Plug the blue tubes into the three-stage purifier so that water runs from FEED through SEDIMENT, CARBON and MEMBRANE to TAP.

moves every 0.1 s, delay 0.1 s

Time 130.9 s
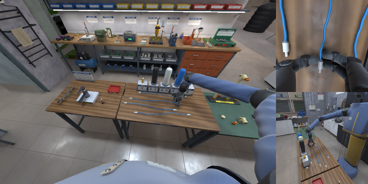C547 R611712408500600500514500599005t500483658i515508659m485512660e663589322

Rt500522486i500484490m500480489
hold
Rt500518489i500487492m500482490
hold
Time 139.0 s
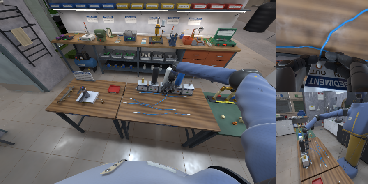C547 R587698436501600508400501506025t500475659i515522659m485522660e642576345

R463479484510492498500t500496500i500505501m500505501e508494495
R460485485513489498500e507497495
R459490486513487498500t500502499i500499500e505500496
R458492487512486497500t500501500e501502499
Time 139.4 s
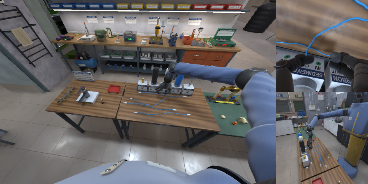C547 R569690430502597526401505490041t500467659i515531660m485531661e647573343

R456494487511485497500e496505502
R456496488510484497500e494504504
R455498489508483497500e490504507
R454498489507483496500e486504510
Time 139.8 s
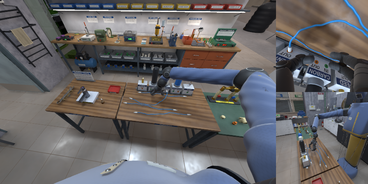C547 R553688426499592539405512471040t500468659i515531660m485531661e645573344

R454500489504482496500e480504513
R454501491501481495500e476502516
R455502493499482495500e472501518
R455503493497483495500e468502519
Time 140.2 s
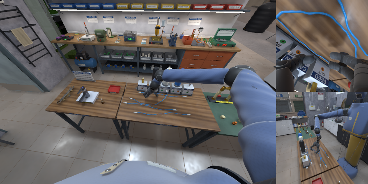C547 R531689422494591542419520445040t500468659i515531660m485531661e633574353

R456504494495483495500e464500520
R456505495493483495500e460498521
R458507496491485495500
R459508497489486494500
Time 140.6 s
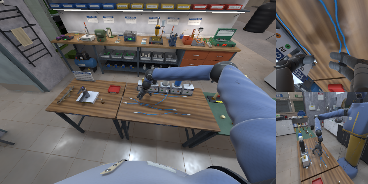C547 R513692420492595531437519425040t500468659i515531660m485531661e616574362

R459510499488486494500
R460512500487487494500
R463514501487488495500
R466514503488490495500
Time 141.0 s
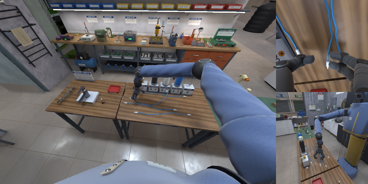C547 R498697419495599513452510413040t500468659i515531660m485531661e598574368

R474513503490493496500
R481510503494496497500
R488507502497498498500
R493504501
